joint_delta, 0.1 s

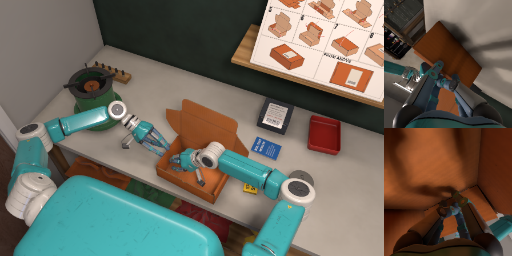R joints 71 31 -79 96 80 -40 -22, 429 63 884, 5 66 -75, -17 75 64, 0, tips 0 19 112, 18 0 130, 0 19 130, -12 0 130. L joints 43 52 -46 97 119 -58 -68, 441 126 933, -9 -86 -51, 6 50 -86, 0, tips 0 -20 111, 21 0 131, 0 -24 131, -21 0 131. Torso joints 454. Base. Camera -138 -227 1945, 56 23 -80, 39 -92 1

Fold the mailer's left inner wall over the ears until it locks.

R506481502483499499505500t500502498i501500501m500496499r495500501 L502495497502497505505500t500498498i498500500m500500499r501500500 B500500500
